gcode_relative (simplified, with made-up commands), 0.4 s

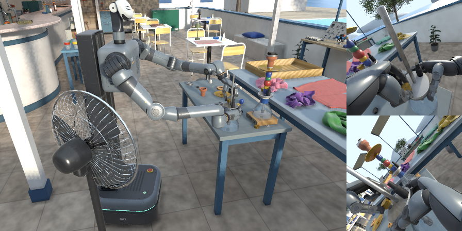R 699 27 844, -6 99 -9, 99 5 -12, 80, tips 17 -6 124, 28 98 124, 6 83 124, -16 87 121. L 693 72 885, -7 -25 -97, -96 27 0, 18, tips 23 -29 124, 25 -64 125, 6 -62 123, -13 -40 59. Base. Camera 456 -1365 1492, -7 89 -45, 100 8 -1

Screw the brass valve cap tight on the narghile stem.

T1 G91 G1 X0.8 Y1.7 Z6.2 A0.5 B-0.5 C0.1 S65.4
T1 M100 (thumb) -0.2 -13.7 -1.0
T1 M100 (index) 1.5 13.1 0.2
T2 G91 G1 X0.4 Y-0.2 Z-0.5 A0.0 B0.0 C0.0 S18.7
T2 M100 (thumb) 6.4 31.0 12.2
T2 M100 (index) 1.1 -19.5 6.3
T2 M100 (middle) 0.0 -10.9 4.4
T2 M100 (ring) -0.1 0.0 0.9
